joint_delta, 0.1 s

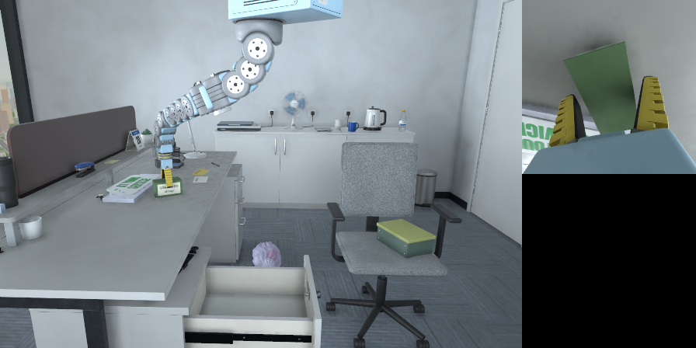R joints -34 23 24 0 17 -25 98, 734 -56 811, 0 0 -100, -90 43 0, 92. Torso joints 330. Base. Camera -672 999 1308, 59 -77 -25, -79 -61 0

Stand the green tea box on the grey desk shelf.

R501500499500499500501473 B500500500
